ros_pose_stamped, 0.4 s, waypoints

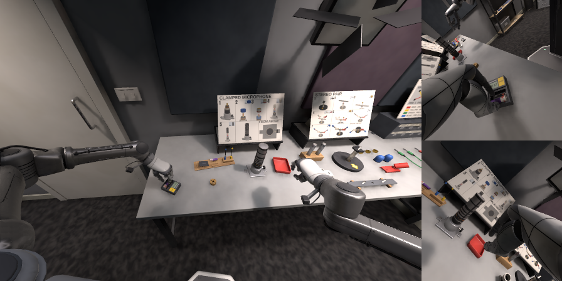R 564 -328 182, 48 -9 -88, 86 24 45, 7, tips 16 34 135, 17 66 135, 6 47 81, -11 44 72. L 541 296 47, 0 1 -100, 4 100 1, 8, tips 16 -33 134, 17 -68 135, 7 -47 80, -11 -44 72. Base. Camera 139 9 707, 75 8 -66, 11 -99 0
right_pose: {position: {x: 0.5635, y: -0.3282, z: 0.1816}, orientation: {x: 0.607, y: 0.755, z: 0.120, w: 0.219}}
right_gripper: {position: 0.0071}
right_thumb: {thumb_x: 0.0157, thumb_y: 0.0335, thumb_z: 0.1345}
right_index: {index_x: 0.0167, index_y: 0.0663, index_z: 0.1352}
right_middle: {middle_x: 0.0062, middle_y: 0.0473, middle_z: 0.0806}
right_ring: {ring_x: -0.0108, ring_y: 0.0437, ring_z: 0.0716}
left_pose: {position: {x: 0.5412, y: 0.2955, z: 0.0470}, orientation: {x: -0.022, y: -1.000, z: -0.003, w: 0.001}}
left_gripper: {position: 0.0082}
left_thumb: {thumb_x: 0.0157, thumb_y: -0.0331, thumb_z: 0.1340}
left_index: {index_x: 0.0168, index_y: -0.0681, index_z: 0.1353}
left_middle: {middle_x: 0.0070, middle_y: -0.0468, middle_z: 0.0802}
left_ring: {ring_x: -0.0108, ring_y: -0.0438, ring_z: 0.0716}
base: {forward: 0.0000, left: 0.0000, turn_left: 0.000}

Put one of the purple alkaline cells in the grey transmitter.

right_pose: {position: {x: 0.5629, y: -0.3281, z: 0.1819}, orientation: {x: 0.607, y: 0.755, z: 0.119, w: 0.220}}
right_gripper: {position: 0.0074}
right_thumb: {thumb_x: 0.0159, thumb_y: 0.0336, thumb_z: 0.1346}
right_index: {index_x: 0.0163, index_y: 0.0672, index_z: 0.1353}
right_middle: {middle_x: 0.0064, middle_y: 0.0468, middle_z: 0.0805}
right_ring: {ring_x: -0.0111, ring_y: 0.0438, ring_z: 0.0709}
left_pose: {position: {x: 0.5399, y: 0.2962, z: 0.0465}, orientation: {x: 0.260, y: -0.966, z: -0.002, w: -0.002}}
left_gripper: {position: 0.0081}
left_thumb: {thumb_x: 0.0154, thumb_y: -0.0332, thumb_z: 0.1340}
left_index: {index_x: 0.0159, index_y: -0.0691, index_z: 0.1360}
left_middle: {middle_x: 0.0068, middle_y: -0.0469, middle_z: 0.0793}
left_ring: {ring_x: -0.0108, ring_y: -0.0438, ring_z: 0.0717}
base: {forward: 0.0002, left: -0.0001, turn_left: 0.000}
